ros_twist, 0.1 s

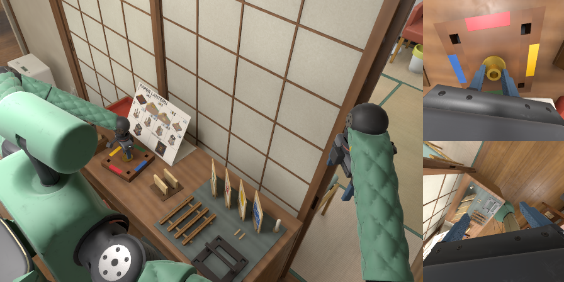R 618 -480 681, 0 0 -100, -67 -75 0, 110. L 540 506 70, 0 0 -100, 18 98 0, 35. Camera -52 -600 1392, 53 46 -71, 69 -73 4

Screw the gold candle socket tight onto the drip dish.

right_twist: {linear: {x: 0.000, y: -0.001, z: 0.000}, angular: {x: 0.00, y: 0.00, z: 0.00}}
right_gripper: {position: 0.110}
left_twist: {linear: {x: -0.003, y: -0.003, z: -0.002}, angular: {x: -0.03, y: 0.01, z: 2.02}}
left_gripper: {position: 0.035}
